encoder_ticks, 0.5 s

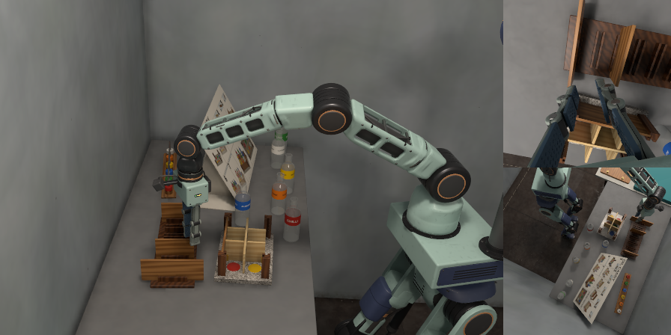R joints 4 53 -18 64 15 65 -37, 647 -145 145, 0 0 -100, 26 -97 0, 30. Torso joints 380. Base. Camera 805 1112 1110, -21 -83 -51, -97 22 4
2094,2653,1849,2779,2223,2785,1632,30,380,0,0,2048

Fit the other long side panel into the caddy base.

2070,2735,1812,2643,2265,2848,1887,30,380,0,0,2048
